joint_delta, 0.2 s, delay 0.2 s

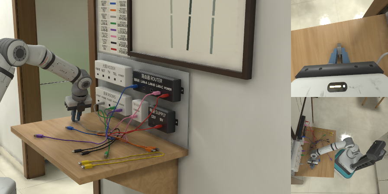R joints -56 28 91 32 53 -86, 324 552 19, -24 39 -89, 84 55 1, 14. Torso joints 264. Base. Camera 754 -1305 564, -6 97 -23, 100 6 0

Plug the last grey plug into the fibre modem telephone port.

R500496497497507505486 B500500500
